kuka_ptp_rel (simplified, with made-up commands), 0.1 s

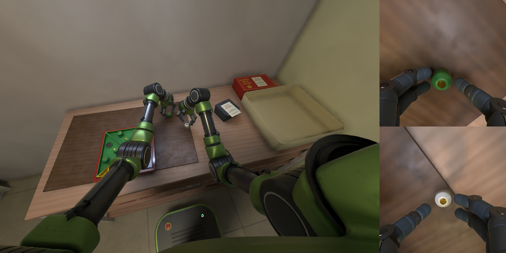R joints -4 24 100 30 -95 139, 615 -132 65, 1 0 -100, -57 -82 0, 33, tips 0 -25 145, 12 24 146, -12 24 146. L joints -18 48 53 27 -70 137, 733 -41 36, 0 0 -100, 52 -86 0, 33, tips 0 25 145, 12 -25 146, -12 -25 147. Torso joints 517. Base. Camera 107 -19 714, 58 -15 -80, -25 -97 0

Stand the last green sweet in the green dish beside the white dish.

R: GRIP(32.8)
L: PTP_REL {A1 -0.06, A2 0.06, A3 -0.11, A4 -0.29, A5 0.20, A6 0.53}
L: GRIP(27.1)
L: SET_thumb({thumb_x 0.0, thumb_y -4.0, thumb_z 0.0})
L: SET_index({index_x 0.0, index_y 5.1, index_z 0.0})
L: SET_middle({middle_x 0.0, middle_y 5.5, middle_z -1.0})
